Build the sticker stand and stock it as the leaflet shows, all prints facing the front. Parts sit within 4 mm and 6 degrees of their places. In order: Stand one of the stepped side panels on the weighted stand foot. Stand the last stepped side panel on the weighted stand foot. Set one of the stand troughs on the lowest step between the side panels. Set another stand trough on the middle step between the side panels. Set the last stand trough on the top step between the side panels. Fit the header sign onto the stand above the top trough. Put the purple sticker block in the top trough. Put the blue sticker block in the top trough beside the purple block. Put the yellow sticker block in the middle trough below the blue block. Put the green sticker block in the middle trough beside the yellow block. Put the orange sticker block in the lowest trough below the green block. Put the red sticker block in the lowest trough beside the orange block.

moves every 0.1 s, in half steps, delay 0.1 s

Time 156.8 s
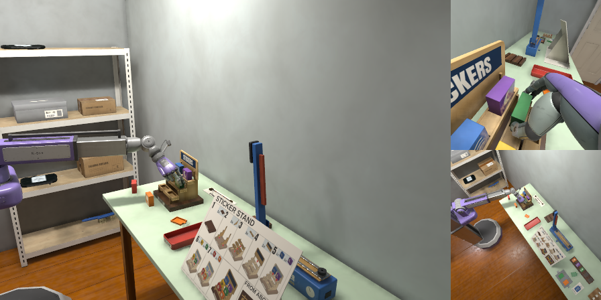C518 R446665642540588524551500414056t516511623i524581623m506581623r492528565l483531556e385622644

Rt499496499i500506500m500506500r500501505l500499508
Rl500500506
R498494499t500501500r499502505l500500505
R493482496t500501500r499502505l500500505
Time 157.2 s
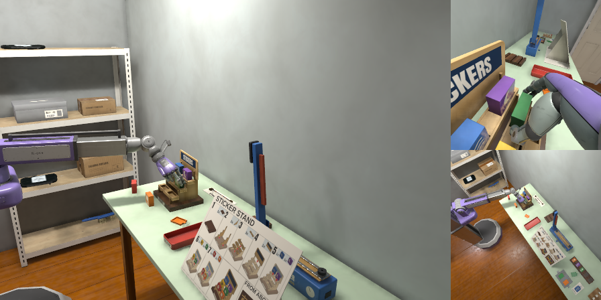C518 R446665642540588524551500414067t515506622i524588623m506588623r492529571l482531564e385622644

R485470491t500501500
R478462487r500501503l500501502
R467464485500502500500t500498500i500502500m500503500r500500502l500501502
R445484486t500497500i500503500
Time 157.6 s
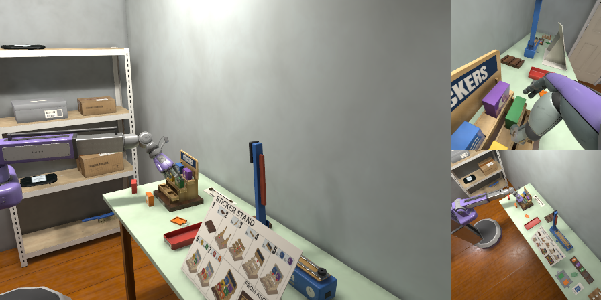C518 R442659640540588524551500414066t515507622i524588623m506588623r491531576l482531568e382617643

R428504487500502500500m500503500r500500501l500501502
R415516486500504500500
R408524487500504500500
R405528488500504500500
